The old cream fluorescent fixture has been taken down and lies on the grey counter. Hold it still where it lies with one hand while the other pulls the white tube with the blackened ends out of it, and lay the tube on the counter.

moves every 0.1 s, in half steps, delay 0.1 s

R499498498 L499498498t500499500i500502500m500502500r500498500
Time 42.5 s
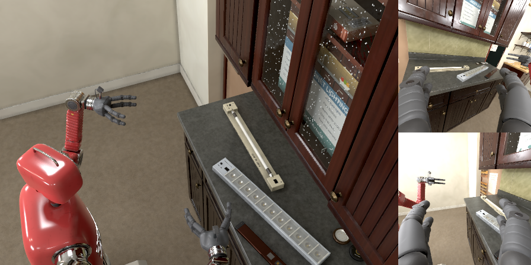C549 R497817431484507598599502516126t518426647i518574647m482574647r482426647e460878354 L414821558598507480482479404126t518574647i518426647m482426647r482574647e335894552

Lt500491501i500508501m500508501r500492501
Lt500479504i500509501m500509501r500478505
Lt500454506i500510501m500510501r500469506
Lt500450502i500511501m500511501r500469504
Lt500451495i500511500m500511500r500469500
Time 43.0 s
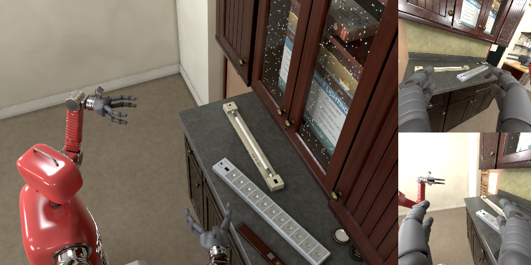C549 R497818431484507598599502516126t518426647i518574647m482574647r482426647e460878354 L414821558598507480482479404090t518543652i518436648m482436648r482551652e335894552

R498496501 Lt500468491i500510499m500510499r500469497
Lt500479490i500509499m500509499r500470494
Lr500472492
Li500503499m500503499r500480491
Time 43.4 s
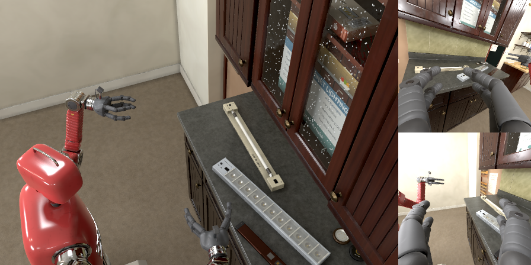C549 R497817431484507598599502516126t518426647i518574647m482574647r482426647e460878354 L414821558598507480482479404035t518500643i518449647m482449647r482515649e335894552

Lr500487492
hold
Lr500497497
hold
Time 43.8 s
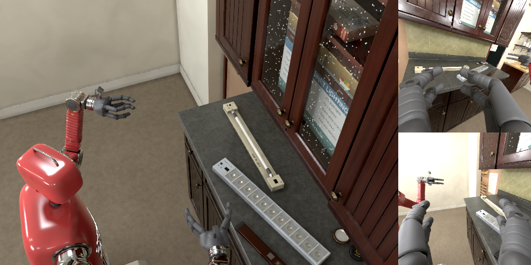C549 R497817431484507598599502516126t518426647i518574647m482574647r482426647e460878354 L414821558598507480482479404030t518498641i518451646m482451646r482499640e335894552

hold
L498496501
L497494499
hold
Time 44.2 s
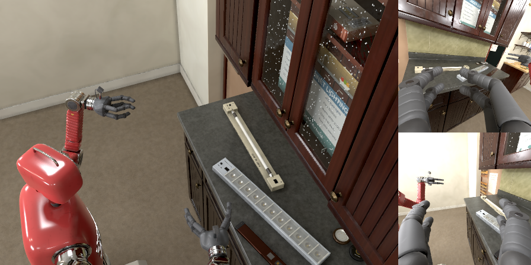C549 R497817431484507598599502516126t518426647i518574647m482574647r482426647e460878354 L414821558598507480482479404030t518498641i518451646m482451646r482498639e335894552

hold
hold
R499502498 L498502501
R499512498e499512491 L498510501e499512498
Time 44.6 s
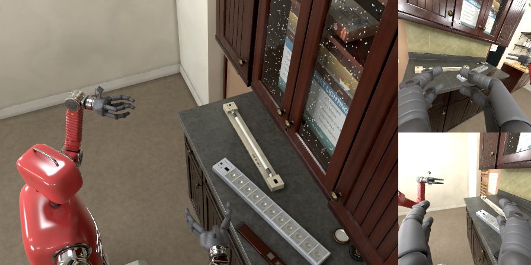C549 R497817431484507598599502516126t518426647i518574647m482574647r482426647e460878354 L413821558598507480482479404030t518498641i518451646m482451646r482498639e335894552

R500524500e501522487 L500522500e498524501
R501536502e503534486 L500534500e498536504
R500544500e503542486 L500544500e499546498
R499552498e498550487 L500552500500500500500e500554493
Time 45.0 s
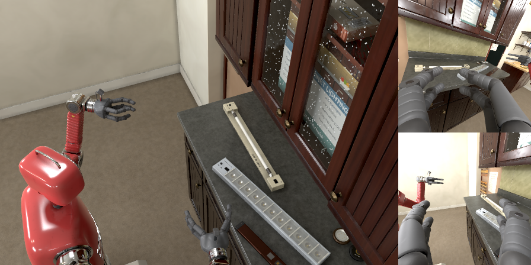C549 R497824431484507598599503516126t518426647i518574647m482574647r482426647e460885351 L414827558598507480482479404030t518498641i518451646m482451646r482498639e334901552

R499552498e499550488 L499552498e502554492
R500546500e502546492 L500546500e502548499
R500540500e506544494 L500540500e502544503
R498546501e504548492 L500546500e503548501
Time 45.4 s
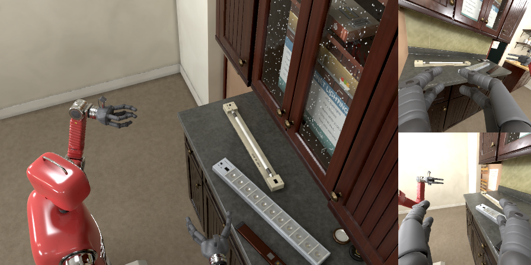C549 R497833431484507598599502516126t518426647i518574647m482574647r482426647e460892350 L414837558598507480482479404030t518498641i518451646m482451646r482498639e334909551

R500546500499500503500e504548492 L499546498e504548499
R500546500e504548492 L499546498e504548499
R499540498500500500500e506546494 L498542501e504546502
R497540499e506546494 L498542501e504546502
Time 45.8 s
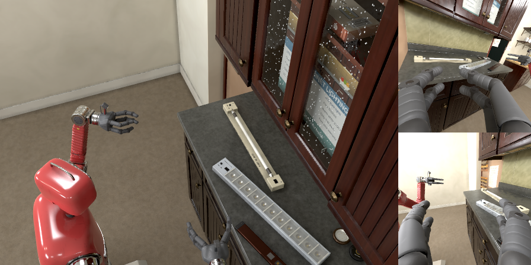C549 R498845431484507598599504516126t518426647i518574647m482574647r482426647e461904348 L414848558598508480482479404030t518498641i518451646m482451646r482498639e335921551

R497542499e506546494 L499542498e504546502
R499538498e506544494 L499538498e505542504
R499540498e504546492 L497542499e506546501
R499540498e506544491 L497542499e507546503
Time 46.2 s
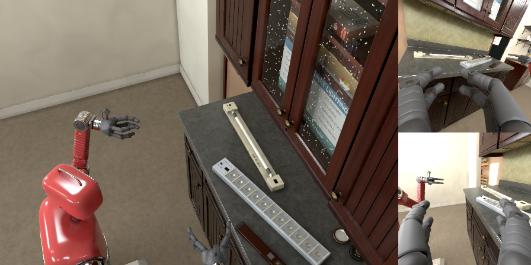C549 R497854431484507598599503516126t518426647i518574647m482574647r482426647e463914346 L414857558598508480482479404030t518498641i518451646m482451646r482498639e336930552

R497542499e505546489 L499542498e507546503
R497542499e505546489 L499542498e507546503
R497534499e508542490 L497536499e507542507
R497524499502500499500e513534491 L497526499e509536513
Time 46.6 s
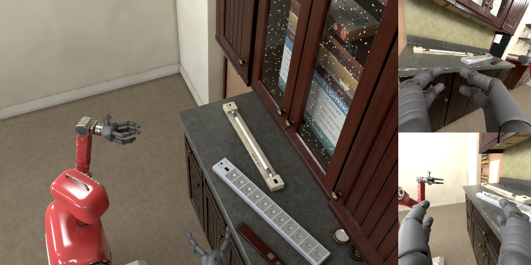C549 R497863431484507598599503516126t518426647i518574647m482574647r482426647e464923344 L414866558598508480482479404030t518498641i518451646m482451646r482498639e337940553

R494510499e509518492 L496512498e508520512
Re503506493 L496502498
R496496498
hold
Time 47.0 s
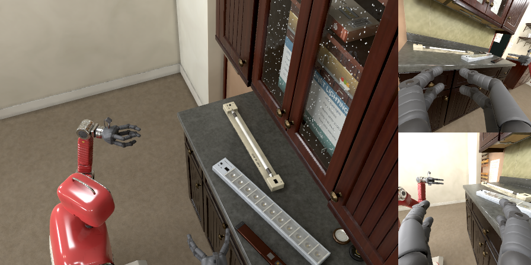C549 R497865431484507598599503516126t518426647i518574647m482574647r482426647e465925343 L413868558598507480482479404030t518498641i518451646m482451646r482498639e338942555

R500500500500500500500
hold
R505498504t500503500i500498500m500498500r500502500 L508500502502502499500
R518498517497502499500t500506500i500494500m500494500r500506500 L529502505503508501500
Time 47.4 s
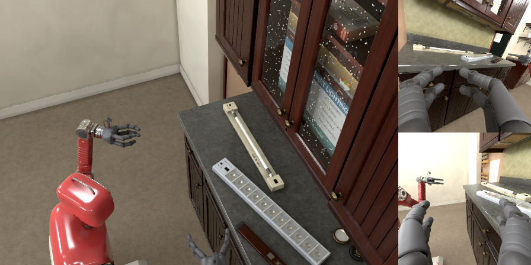C549 R497865431484507598599503516126t518426647i518574647m482574647r482426647e465925343 L413868558598507480482479404030t518498641i518451646m482451646r482498639e338942554

R535498532494506502500t500509500i500491500m500491500r500509500 L559502509507516503500
R549498549492508503500t500510500i500489500m500489500r500511500 L585502513512522504500
R559498557493510504500t500509500i500489500m500489500r500511500 L603502514518524505500
R564498561492512503500t500507500i500489500m500489500r500511500 L611502513522524505500
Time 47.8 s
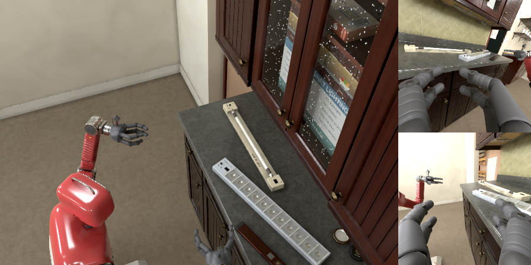C549 R505865438488511599599504512110t518437647i518563647m482563647r482437647e472920349 L427869559594511468470485406030t518498641i518451646m482451646r482498639e343935562

R563498559491512504500t500506500i500489500m500489500r500511500 L609498509527522504500
R561496560491514504500t500505500i500489500m500489500r500511500 L605494507531520503500
R560498561489514502500t500506500i500489500m500489500r500511500 L604492505532518505500
R559498560489514502500t500507500i500489500m500489500r500511500 L598492503532514505500e550416546
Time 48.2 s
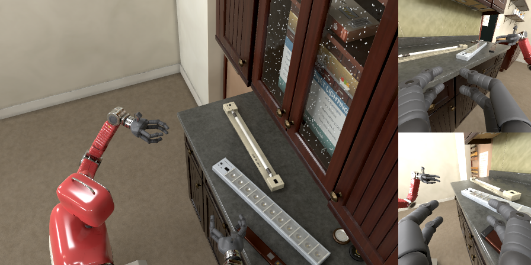C549 R519865451496517598600508503089t518445647i518550647m482550647r482450647e479913358 L449870561587522457455501411030t518498641i518451646m482451646r482498639e351919575

R555498557489516502500t500508500i500489500m500489500r500511500 L589492501532510505500e556428535
R554496556488518503500t500509500i500489500m500489500r500511500 L583490498532510505500
R551498555488518503500t500509500i500488500m500488500r500512500 L580492498532508505500
R553496558488518503500t500509500i500488500m500488500r500512500 L580490495534508504500
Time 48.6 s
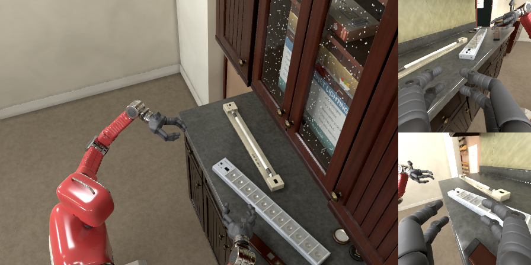C549 R530865463505525597599510492067t518454647i518537647m482537647r482463647e484906367 L468869561582536456447518417030t518498641i518451646m482451646r482498639e364905581

R555498562488520503500t500508500i500488500m500488500r500512500 L585492491535506506500
R556496563485524503500t500509500i500488500m500488500r500512500 L586492489536506507500
R554496563483526504500t500510500i500488500m500488500r500512500 L585492487537504509500
R551496562483526504500t500511500i500489500m500489500r500511500 L584492485538504511500
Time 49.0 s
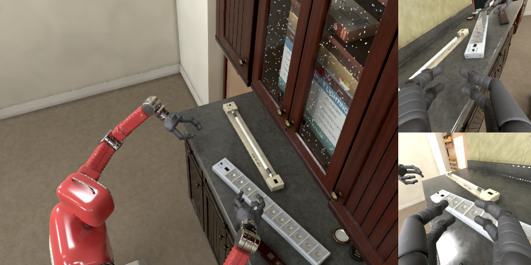C549 R541866474516533593597511479046t518464647i518525647m482525647r482475647e487899375 L483869560579548461443533425030t518498641i518451646m482451646r482498639e379899580

R549498559485526503500t500512499i500494499m500494499r500506499 L584494485538502511500
R545498554485528503500t500512499i500495499m500495499r500505499 L584498483537502509500
R540498553483528504500t500512500 L584500483537502509500
R536498551483528504500t500508497i500486495m500486495r500514495 L583502481537500512500
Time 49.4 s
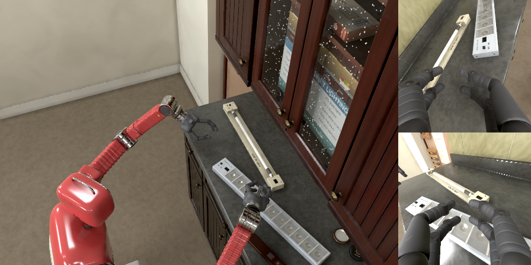C549 R553866488533545583590510458020t518479646i518515646m482515646r482485646e489886391 L503869558573564475437548439030t518498641i518451646m482451646r482498639e403887573

R534498547485526503500t500499500i500500501m500500501r500500501 L585504480537500512500
R531498544484526501500t500500501i500502501m500502501r500498501 L590506477537500512500
R529500541484528501500t500505499i500495498m500495498r500505498 L592510475535500513500
R526498540485528503500t500524489i500469481m500469481r500531481 L595514473535500513500
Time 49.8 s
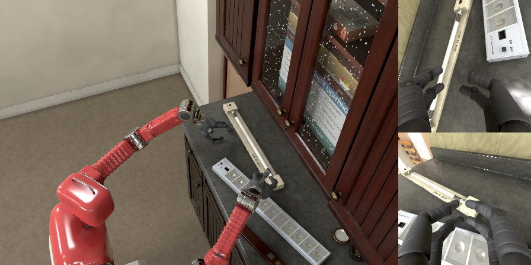C549 R561867497546555569581506442014t518483646i518512646m482512646r482488646e487875405 L521872554566575493432556453030t518498641i518451646m482451646r482498639e419876561

R525498538487528502500t500501500i500502500m500502500r500498500 L597516472535498513500
R520498534487526502500t500496503i500510504m500508503r500492503 L591518474532498512500
R516500528488522501500t500495503i500512505m500509503r500491503 L579516474529498512500
R513496520491518501500m500506502r500494502 L563514480523500509500
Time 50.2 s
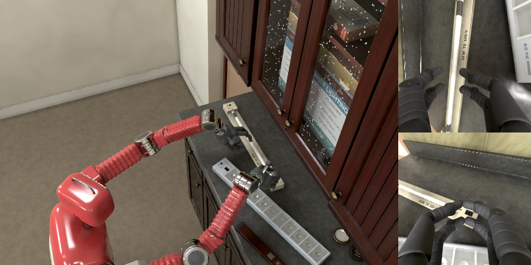C549 R566868504556561556570501429003t518488645i518507644m482509645r482491645e482866417 L538875550559580509427558464030t518498641i518451646m482451646r482498639e431867547

R508498516493514500500m500502501r500498501 L551510483518500505500
R504496509496510501500 L531506489511498502500
R499498503 L513502494
hold
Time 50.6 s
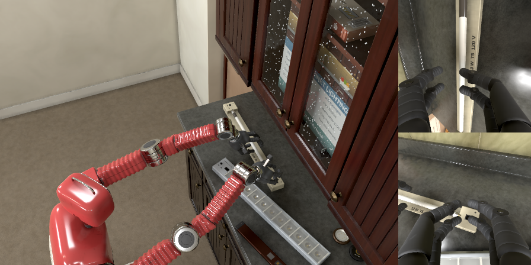C549 R569868507561565546562498422012t518486646i518514647m482514647r482486647e473856430 L549878547554581520424558472030t518498641i518451646m482451646r482498639e440858526

hold
hold
hold
hold
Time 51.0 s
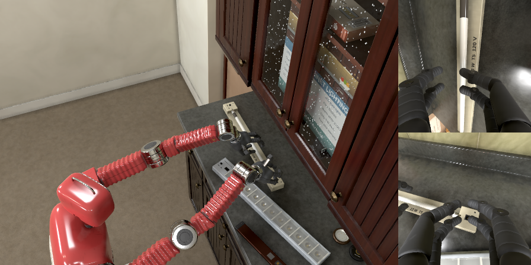C549 R568868507561565546562498421012t518486647i518514647m482514647r482486647e473856430 L549878547555581520424558472030t518498641i518451646m482451646r482498639e440858527

R497494499 L499496498
R497492499
hold
hold
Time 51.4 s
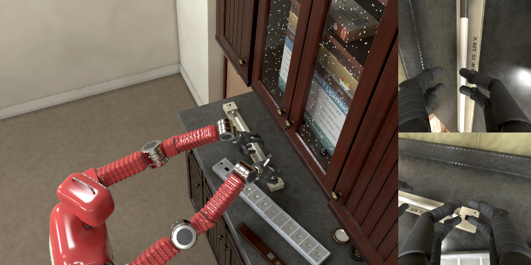C549 R568867507561565546562498421012t518486647i518514647m482514647r482486647e472855430 L549878547555581520424558471030t518498641i518451646m482451646r482498639e440858526

hold
Lt500493495r500494494
Lt500492494r500491491
hold
